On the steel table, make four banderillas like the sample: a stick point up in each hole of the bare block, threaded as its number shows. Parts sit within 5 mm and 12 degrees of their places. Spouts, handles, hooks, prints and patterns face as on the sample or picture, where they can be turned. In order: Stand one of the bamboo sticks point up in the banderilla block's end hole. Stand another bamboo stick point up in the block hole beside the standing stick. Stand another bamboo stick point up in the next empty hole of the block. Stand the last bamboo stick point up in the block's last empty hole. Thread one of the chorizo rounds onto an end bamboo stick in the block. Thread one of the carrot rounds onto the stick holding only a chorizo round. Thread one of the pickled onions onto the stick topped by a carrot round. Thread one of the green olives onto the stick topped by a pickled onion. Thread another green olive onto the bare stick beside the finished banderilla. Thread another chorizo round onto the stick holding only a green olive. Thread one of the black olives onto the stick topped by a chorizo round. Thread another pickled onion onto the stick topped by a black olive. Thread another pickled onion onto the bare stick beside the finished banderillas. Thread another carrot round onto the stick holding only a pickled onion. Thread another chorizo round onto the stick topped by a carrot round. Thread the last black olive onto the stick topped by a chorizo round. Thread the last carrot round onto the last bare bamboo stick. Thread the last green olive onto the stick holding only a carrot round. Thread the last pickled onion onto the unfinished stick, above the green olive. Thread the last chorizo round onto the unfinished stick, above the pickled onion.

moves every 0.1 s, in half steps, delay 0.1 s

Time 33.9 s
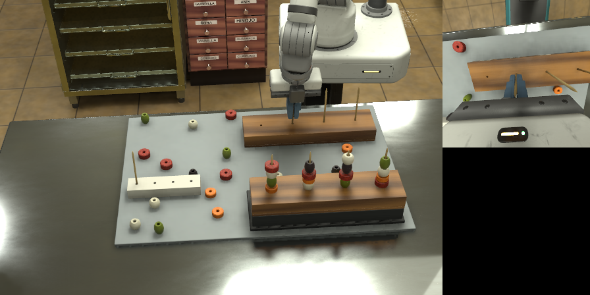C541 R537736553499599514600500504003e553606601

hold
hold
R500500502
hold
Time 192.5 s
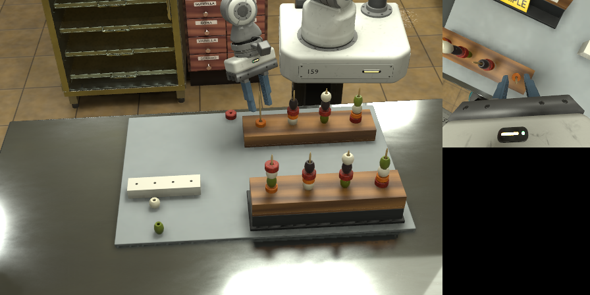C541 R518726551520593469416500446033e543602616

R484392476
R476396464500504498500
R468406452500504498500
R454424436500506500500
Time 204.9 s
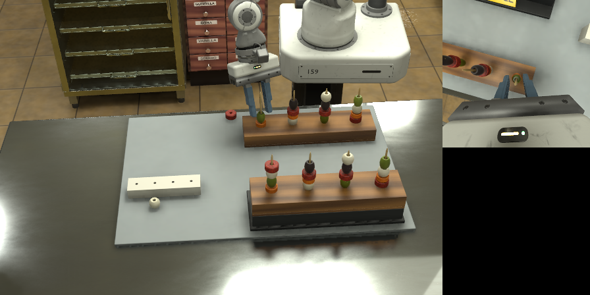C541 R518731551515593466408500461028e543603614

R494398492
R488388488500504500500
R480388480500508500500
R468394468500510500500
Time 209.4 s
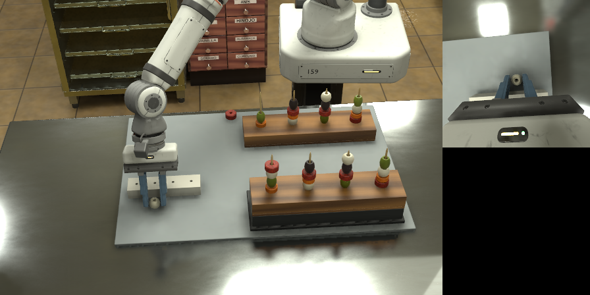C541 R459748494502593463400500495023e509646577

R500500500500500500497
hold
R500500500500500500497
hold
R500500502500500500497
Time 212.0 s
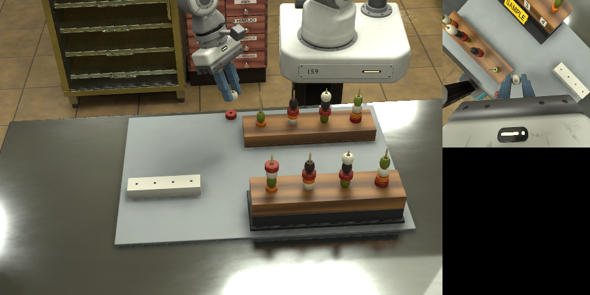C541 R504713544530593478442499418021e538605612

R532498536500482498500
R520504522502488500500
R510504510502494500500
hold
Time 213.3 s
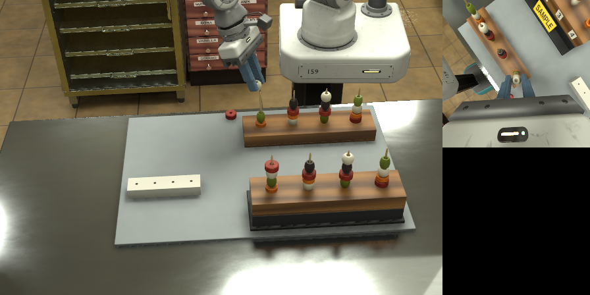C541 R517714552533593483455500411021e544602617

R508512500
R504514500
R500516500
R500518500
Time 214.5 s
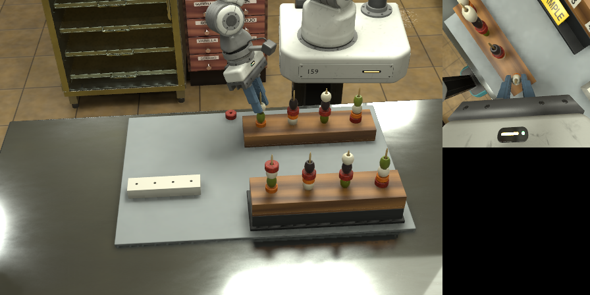C541 R518730552534593483454500411021e538606610

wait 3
R500504500
R500502500500500500511
R500500500
hold
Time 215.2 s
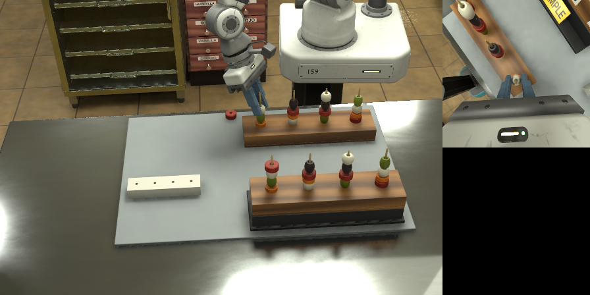C541 R518731552534593483454500411021e537607609

hold
hold
R500490500
R500476502
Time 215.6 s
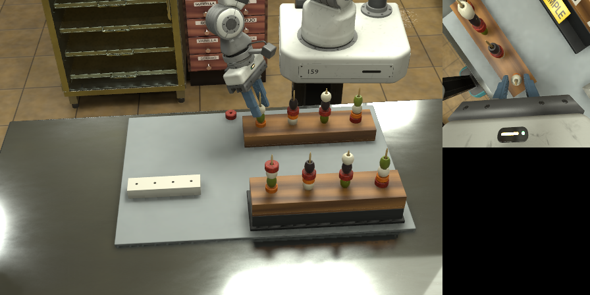C541 R518731552534593482454500411032e537607609

R498458502
R494446508
R476450524
R458468546500500500505
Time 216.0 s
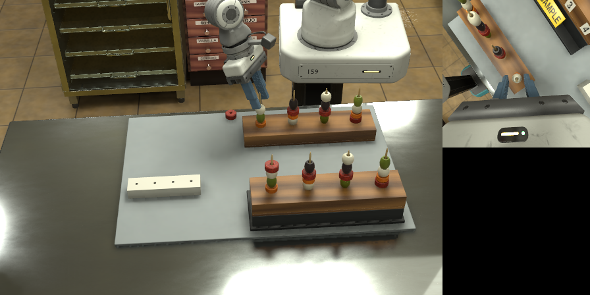C541 R518724552533593482454500411032e540604613

R446510558
R444548558
R450574552502500500500
R454580546
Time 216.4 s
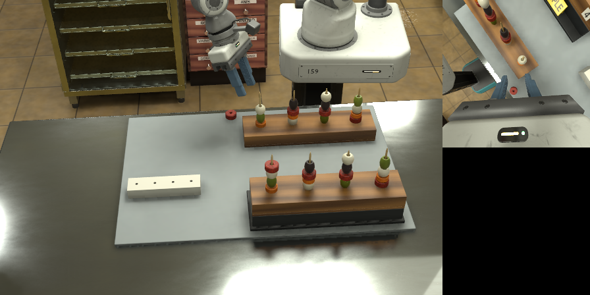C541 R509724562534592482454499411037e537604617

R466572536
R476560526
R486544516
R492530510
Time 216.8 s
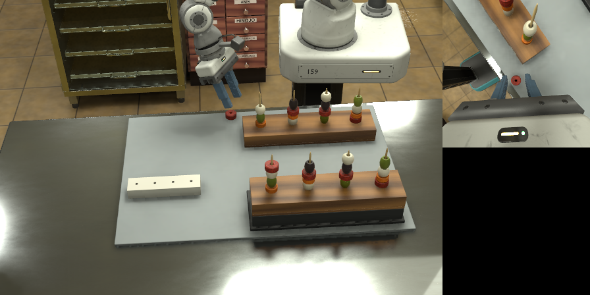C541 R501739570534593483454500411037e525610613

R496516504
hold
hold
hold
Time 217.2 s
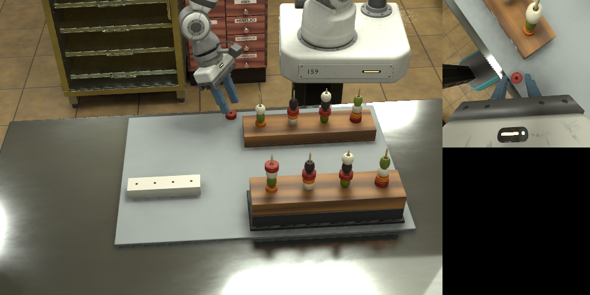C541 R500743571533593483454500411037e522612612

hold
R500504500
R500512500
R500518500
R500522500
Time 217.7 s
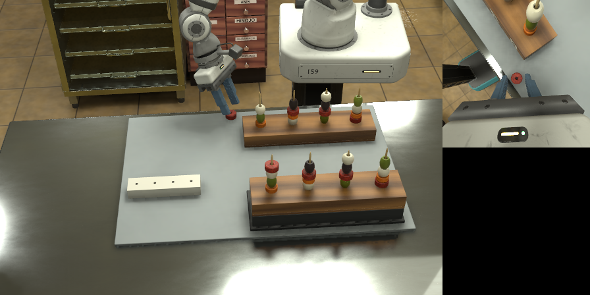C541 R500744571533593483454500411037e522612611

R500522500
R500518500
R500512498
R500508500
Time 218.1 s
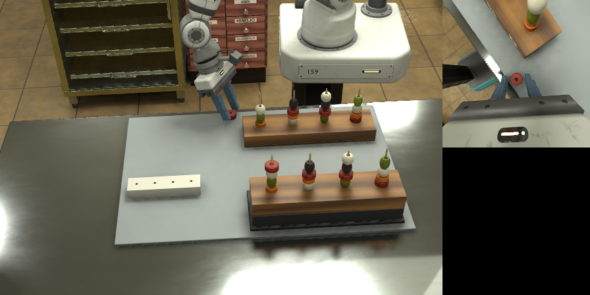C541 R500748571533593483454500411037e519614609

hold
hold
hold
R500498500500500500480
hold
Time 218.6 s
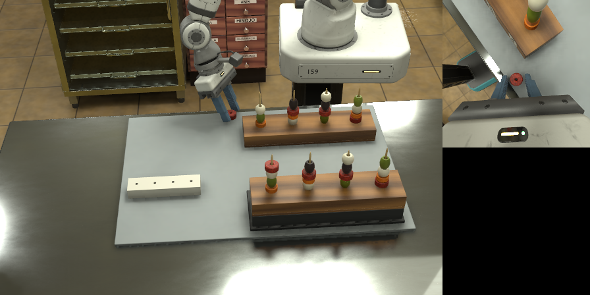C541 R500749571533593483454500411037e519615609

hold
hold
hold
hold
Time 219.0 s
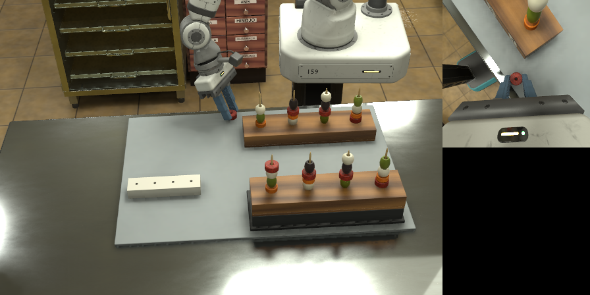C541 R500749571533593483454500411025e519615609

R500494500
R502484500
R506468498
R514452494
R524432486
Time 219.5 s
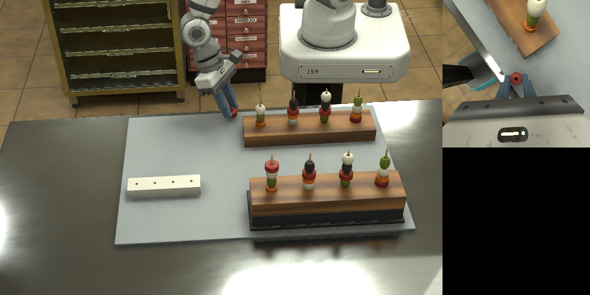C541 R500746571533593483454500411025e521613610

R536416482
R544408478
R548406478
R544414480
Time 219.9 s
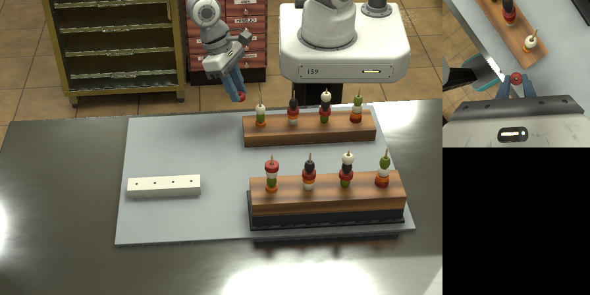C541 R506733568533593483454500411025e533605616

R538428482
R530446486
R520464490
R512480494
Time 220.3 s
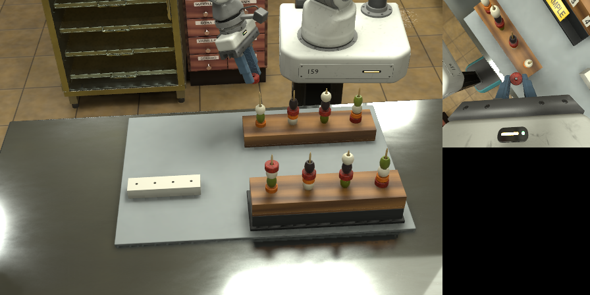C541 R515716564533593483454500411025e545600623

R504490496
hold
hold
hold
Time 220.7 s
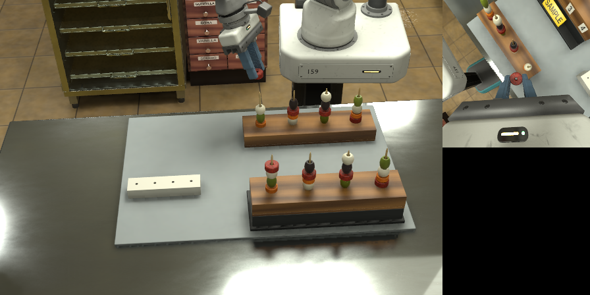C541 R516713563533593483454500411025e547600624

hold
R502502488
R504504472
R506506456
R506508450
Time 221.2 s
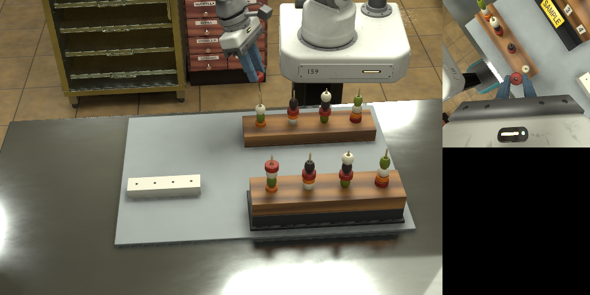C541 R517713560533593483454500411025e546600622

R504510458
R502510472
R500512486
R500512496
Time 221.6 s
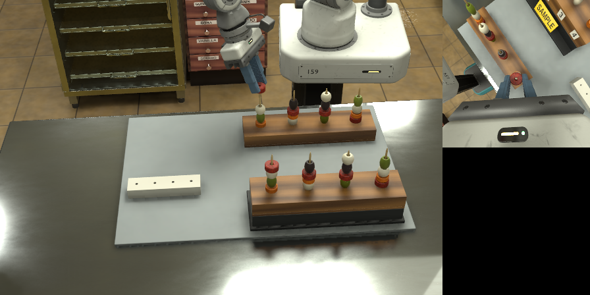C541 R517715552533593483454500411025e544602617

R500516500
R500518500
R502522500
R502526500
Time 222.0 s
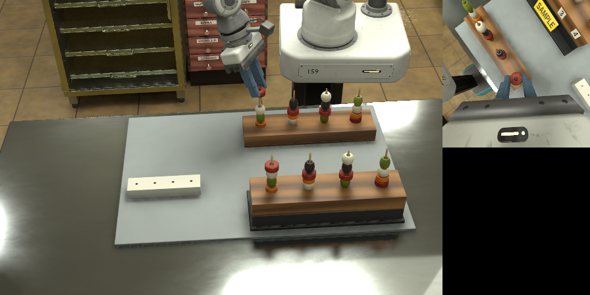C541 R517718552533593482454500411025e543603615

R504532502
R504536502
R504536500
R502530500
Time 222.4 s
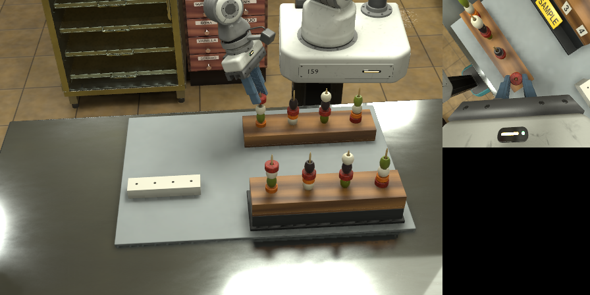C541 R518723552534593483454500411025e541604613

R500522500
R500516502
hold
hold
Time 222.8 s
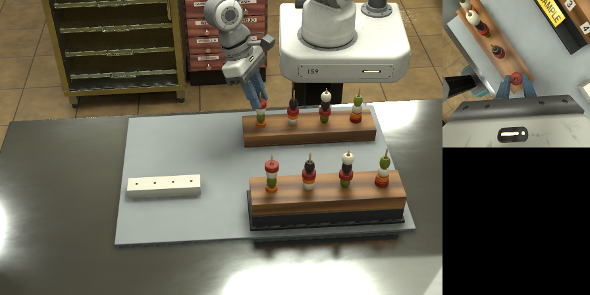C541 R518726552534592482454500411025e539605611

R502510500
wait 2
R500506500
R500502500502498500511
hold
R502502500500500502500
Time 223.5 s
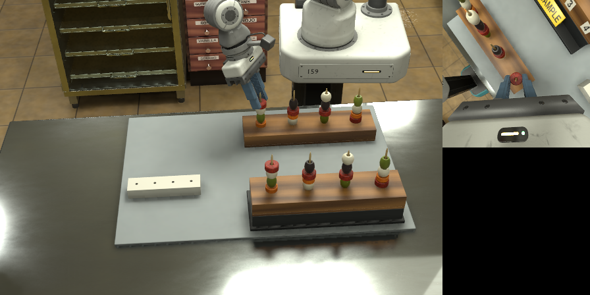C541 R518726552534593483454500411025e539605611

hold
R500496502
R498490500
R498480500
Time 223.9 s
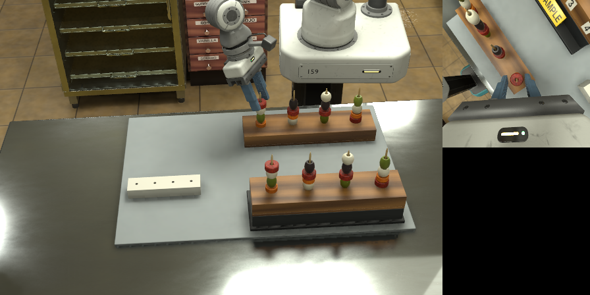C541 R518726552533593483454500411036e539605611

R500464504
R500450510500500500524
R500438526
R498430542
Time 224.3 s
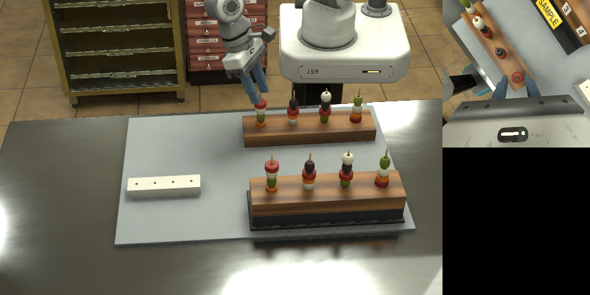C541 R518720553533593483454500411039e542603615

R498430554
R498434558
R498446552
R498456542
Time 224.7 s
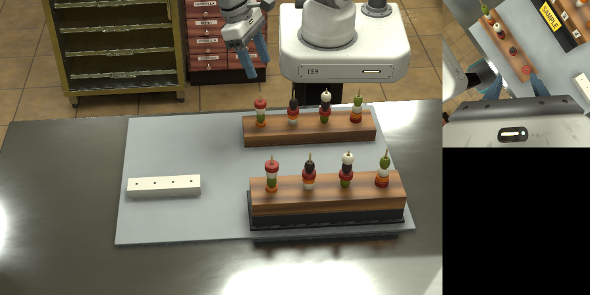C541 R517707562533593482454499411060e551599627

R498470530
R500482520
R500492510
hold
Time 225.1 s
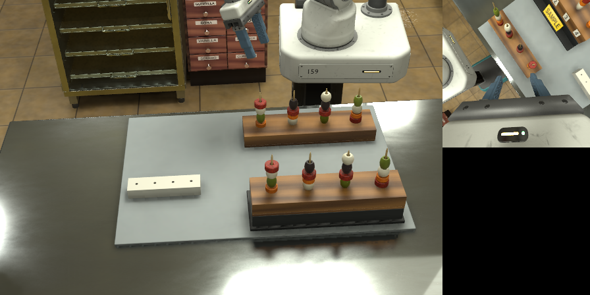C541 R517700569533593483454499411060e556597633

hold
hold
hold
hold
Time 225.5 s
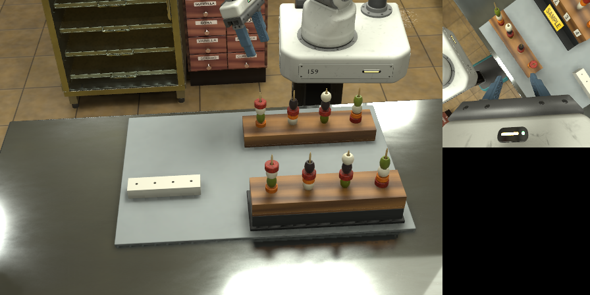C541 R517699569533593483454500411060e556597633

hold
hold
hold
hold
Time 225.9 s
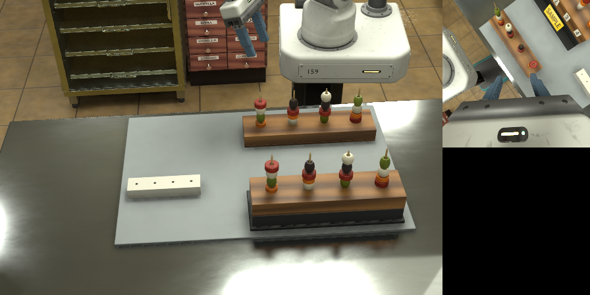C541 R517699569533593483454500411060e556597633

done
